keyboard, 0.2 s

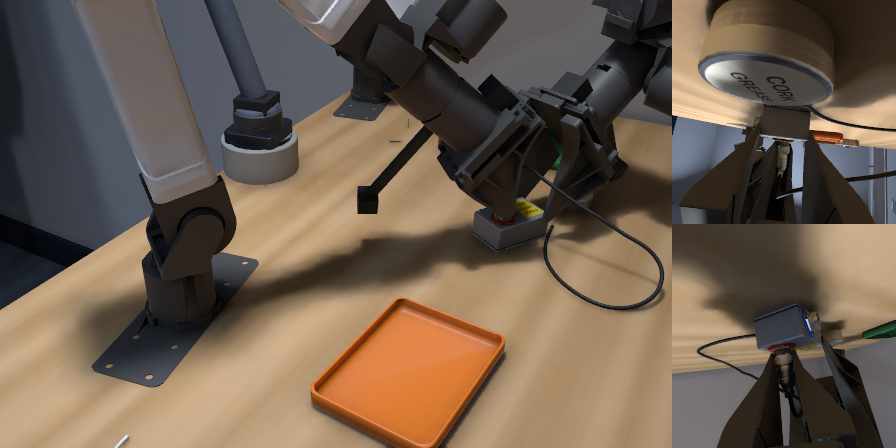R 174 362 632, 74 66 13, -16 -2 99, 17. L 223 377 664, -68 60 -41, 49 -4 -87, 44. Camera 409, 0 52 85, 100 0 0

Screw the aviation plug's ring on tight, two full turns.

R> w2 e21 j1 x10 L> x10
